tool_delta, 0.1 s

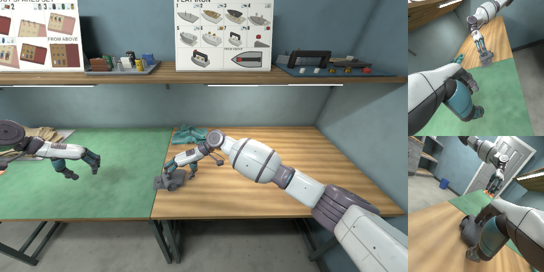R -113 587 464, -30 95 -5, -94 -31 -17, 76, tips 21 10 153, 30 107 155, 6 107 155. L -487 494 407, 2 100 2, -87 3 -49, 44, tips 21 -26 153, 30 -91 155, 6 -90 155. Base. Head 0 37. Camera 1402, 0 60 80, 100 0 0

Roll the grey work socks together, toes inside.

R500500502500500500499t500503500i500499500m500498500 L499500501500500500501t500500500i500500500m500500500
